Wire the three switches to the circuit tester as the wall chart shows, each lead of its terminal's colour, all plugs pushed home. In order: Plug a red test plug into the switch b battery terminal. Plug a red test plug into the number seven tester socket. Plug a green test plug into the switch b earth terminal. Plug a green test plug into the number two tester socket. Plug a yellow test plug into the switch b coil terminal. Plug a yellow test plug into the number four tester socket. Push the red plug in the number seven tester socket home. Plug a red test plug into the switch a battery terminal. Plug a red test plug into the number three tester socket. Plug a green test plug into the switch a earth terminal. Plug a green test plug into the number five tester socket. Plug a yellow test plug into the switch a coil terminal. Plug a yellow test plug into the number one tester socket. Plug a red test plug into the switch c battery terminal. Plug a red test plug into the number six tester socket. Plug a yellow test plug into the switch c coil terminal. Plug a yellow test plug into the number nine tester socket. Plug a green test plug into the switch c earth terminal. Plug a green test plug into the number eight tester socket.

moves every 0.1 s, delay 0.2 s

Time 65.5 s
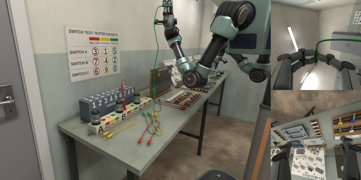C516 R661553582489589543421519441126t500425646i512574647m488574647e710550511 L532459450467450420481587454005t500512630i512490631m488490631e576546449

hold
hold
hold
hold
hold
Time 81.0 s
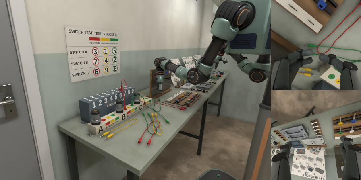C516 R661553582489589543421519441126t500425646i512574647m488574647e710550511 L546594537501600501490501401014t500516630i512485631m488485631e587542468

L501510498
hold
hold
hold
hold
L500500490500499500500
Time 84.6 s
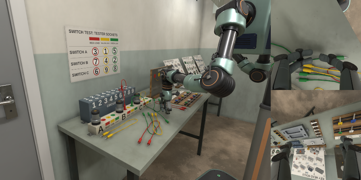C516 R661553582489589543421519441126t500425646i512574647m488574647e710550511 L544602465500600500520500402014t500516630i512485631m488485631e575535393

L501501476500497500500
L501500477500497500500
L501500477500498500500
L500501477500498500500
L500502478500497500500
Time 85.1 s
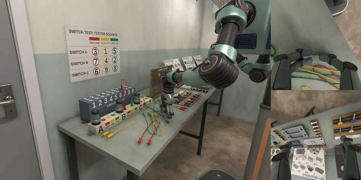C516 R661553582489589543421519441126t500425646i512574647m488574647e710550511 L543603453500600500525500403014t500516630i512485631m488485631e566521381

L500505486
L501509495
L501510500
L502507502
L501503507500502500500
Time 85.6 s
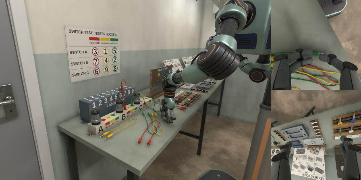C516 R661553582489589543421519441126t500425646i512574647m488574647e710550511 L543607448500600500527500404014t500516629i512485631m488485631e565517378

L501502513500504500500
L500501517500505500500t500501501
L500501518500505500500
L500501518500505500500t500501502
L500501518501505500500
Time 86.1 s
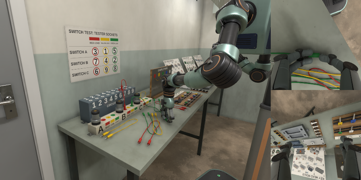C516 R661553581489589543421519441126t500425646i512574647m488574647e710550511 L543607454500600500521500402014t500516628i512485631m488485631e570526384

L500501519501505500500
L500502519500505501500t500500502
L500502518500505500500
L501502518500505500500
L500502519501505500500t500499502
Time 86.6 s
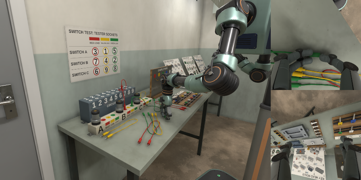C516 R662553581489589543421519441126t500425646i512574647m488574647e710550511 L543607464500600500511500401015t500517629i512485631m488485631e576535393

L500502519501505500500
L500502518500505500500
L500502519500505500500
L500502519501505500500
L500502518500505500500t500500502
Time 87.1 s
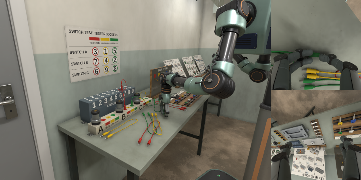C516 R661553582489589543421519441126t500425646i512574647m488574647e710550511 L543607474500600500501500400013t500516629i512485631m488485631e580542403

L500502517500505500500
L501502517500505500500
L501502517501505500500t500501502
L500502518501505500500
L500501518500505500500
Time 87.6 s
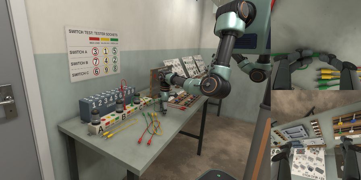C516 R661553582489589543421519441126t500425646i512574647m488574647e710550511 L543607483500600500492500400013t500515629i512485631m488485631e584547414

L500502519500505500500t500501502
L501502518500505500500
L501502518501505500500
L500502518501505500500
L500502518501505500500t500500502
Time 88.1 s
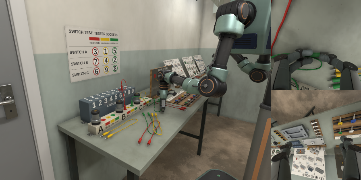C516 R661553582489589543421519441126t500425646i512574647m488574647e710550511 L543607491500600500484500401014t500517630i512485631m488485631e586549425

L500502518500505500500
L501502517500505500500
L501503518500505500500
L500503518501505500500
L500502518501505500500t500499501
